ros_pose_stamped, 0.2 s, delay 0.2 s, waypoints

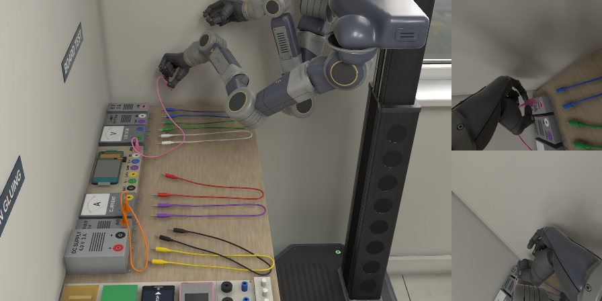R 434 -227 330, 89 19 -42, 21 -98 0, 14, tips 17 27 106, 17 68 108, 6 43 74, -10 40 66, -21 39 60. L 562 -219 113, 60 21 -77, -36 93 -2, 4, tips 18 -33 107, 20 -59 108, 7 -45 63, -10 -43 56, -22 -42 51. Base. Camera 422 1518 999, -3 -83 -55, -100 3 1
right_pose: {position: {x: 0.4336, y: -0.2273, z: 0.3304}, orientation: {x: -0.838, y: -0.090, z: -0.535, w: 0.057}}
right_gripper: {position: 0.0139}
right_thumb: {thumb_x: 0.0172, thumb_y: 0.0266, thumb_z: 0.1063}
right_index: {index_x: 0.0171, index_y: 0.0677, index_z: 0.1078}
right_middle: {middle_x: 0.0065, middle_y: 0.0435, middle_z: 0.0739}
right_ring: {ring_x: -0.0101, ring_y: 0.0404, ring_z: 0.0664}
right_little: {little_x: -0.0215, little_y: 0.0390, little_z: 0.0596}
left_pose: {position: {x: 0.5622, y: -0.2186, z: 0.1135}, orientation: {x: -0.177, y: 0.925, z: 0.052, w: 0.333}}
left_gripper: {position: 0.0038}
left_thumb: {thumb_x: 0.0182, thumb_y: -0.0331, thumb_z: 0.1068}
left_index: {index_x: 0.0199, index_y: -0.0592, index_z: 0.1082}
left_middle: {middle_x: 0.0067, middle_y: -0.0447, middle_z: 0.0628}
left_ring: {ring_x: -0.0102, ring_y: -0.0435, ring_z: 0.0560}
left_little: {little_x: -0.0223, little_y: -0.0418, little_z: 0.0507}
base: {forward: 0.0000, left: 0.0000, turn_left: 0.000}

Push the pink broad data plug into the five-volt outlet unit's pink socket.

right_pose: {position: {x: 0.4334, y: -0.2264, z: 0.3306}, orientation: {x: -0.840, y: -0.094, z: -0.531, w: 0.057}}
right_gripper: {position: 0.0142}
right_thumb: {thumb_x: 0.0165, thumb_y: 0.0258, thumb_z: 0.1058}
right_index: {index_x: 0.0170, index_y: 0.0675, index_z: 0.1078}
right_middle: {middle_x: 0.0065, middle_y: 0.0435, middle_z: 0.0740}
right_ring: {ring_x: -0.0101, ring_y: 0.0406, ring_z: 0.0665}
right_little: {little_x: -0.0208, little_y: 0.0391, little_z: 0.0591}
left_pose: {position: {x: 0.6279, y: -0.2190, z: 0.1057}, orientation: {x: -0.052, y: 0.871, z: 0.008, w: 0.488}}
left_gripper: {position: 0.0000}
left_thumb: {thumb_x: 0.0204, thumb_y: -0.0502, thumb_z: 0.0976}
left_index: {index_x: 0.0215, index_y: -0.0434, index_z: 0.0981}
left_middle: {middle_x: 0.0067, middle_y: -0.0447, middle_z: 0.0627}
left_ring: {ring_x: -0.0103, ring_y: -0.0428, ring_z: 0.0566}
left_little: {little_x: -0.0220, little_y: -0.0418, little_z: 0.0506}
base: {forward: 0.0001, left: -0.0001, turn_left: 0.000}
